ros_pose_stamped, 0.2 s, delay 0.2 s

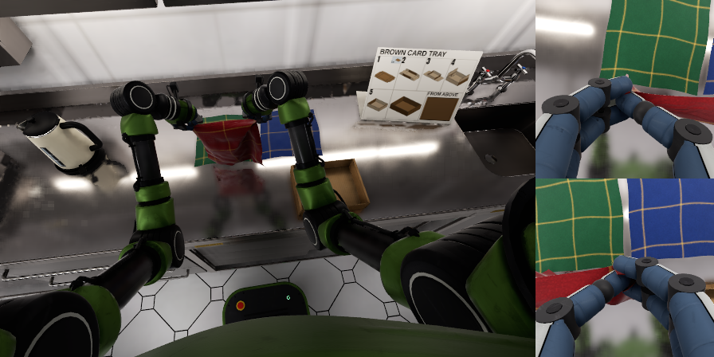R 654 -59 277, 44 -3 -90, -7 -100 0, 0, tips 0 -4 144, 12 0 145, -12 4 147. L 656 158 278, 44 0 -90, 0 -100 0, 0, tips 0 1 143, 12 -3 147, -12 0 145. Base. Camera 100 -9 873, 48 -7 -88, -15 -99 0
right_pose: {position: {x: 0.6542, y: -0.0593, z: 0.2772}, orientation: {x: 0.973, y: -0.032, z: 0.228, w: 0.007}}
right_gripper: {position: 0.0000}
right_thumb: {thumb_x: 0.0000, thumb_y: -0.0038, thumb_z: 0.1444}
right_index: {index_x: 0.0115, index_y: -0.0004, index_z: 0.1454}
right_middle: {middle_x: -0.0115, middle_y: 0.0037, middle_z: 0.1473}
left_pose: {position: {x: 0.6563, y: 0.1582, z: 0.2777}, orientation: {x: 0.974, y: 0.000, z: 0.226, w: 0.001}}
left_gripper: {position: 0.0000}
left_thumb: {thumb_x: 0.0000, thumb_y: 0.0013, thumb_z: 0.1433}
left_index: {index_x: 0.0115, index_y: -0.0026, index_z: 0.1470}
left_middle: {middle_x: -0.0115, middle_y: -0.0003, middle_z: 0.1447}
base: {forward: 0.0000, left: 0.0000, turn_left: 0.000}

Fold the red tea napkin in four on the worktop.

right_pose: {position: {x: 0.6627, y: -0.0564, z: 0.2859}, orientation: {x: 0.972, y: -0.032, z: 0.232, w: 0.009}}
right_gripper: {position: 0.0005}
right_thumb: {thumb_x: 0.0000, thumb_y: 0.0246, thumb_z: 0.1253}
right_index: {index_x: 0.0115, index_y: -0.0209, index_z: 0.1327}
right_middle: {middle_x: -0.0115, middle_y: -0.0219, middle_z: 0.1318}
left_pose: {position: {x: 0.6636, y: 0.1615, z: 0.2864}, orientation: {x: 0.973, y: 0.000, z: 0.230, w: 0.003}}
left_thumb: {thumb_x: 0.0000, thumb_y: -0.0237, thumb_z: 0.1269}
left_index: {index_x: 0.0115, index_y: 0.0221, index_z: 0.1321}
left_middle: {middle_x: -0.0115, middle_y: 0.0182, middle_z: 0.1336}
base: {forward: 0.0001, left: 0.0001, turn_left: 0.000}
